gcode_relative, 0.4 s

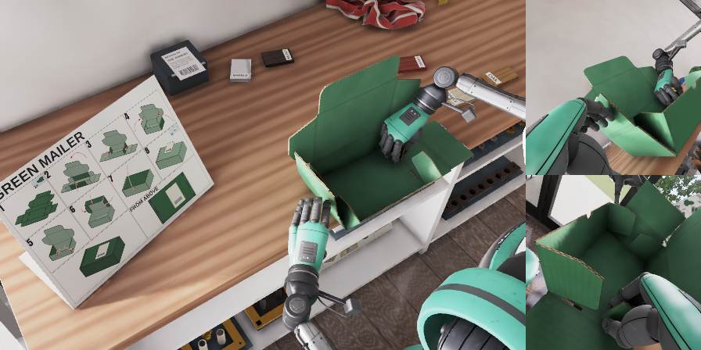R 456 -254 867, 0 5 -100, 17 98 5, 0, tips 17 41 124, 21 55 126, 4 52 125, -12 51 121, -26 50 109. L 424 62 925, 47 -66 -58, -34 47 -81, 81, tips 15 1 124, 21 -96 125, 4 -94 125, -13 -95 122, -28 -96 107. Base. Camera 18 594 1924, 46 -42 -78, -68 -73 -1

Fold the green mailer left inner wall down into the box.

T2 G91 G1 X-15.7 Y-42.5 Z17.5 A5.5 B3.8 C9.8 S64.8
T2 M100 (thumb) -0.2 -12.2 1.7
T2 M100 (index) -0.5 6.9 1.2
T2 M100 (middle) 0.0 2.5 0.5
T2 M100 (ring) 0.0 2.0 0.0
T2 M100 (little) 0.0 0.9 -0.1
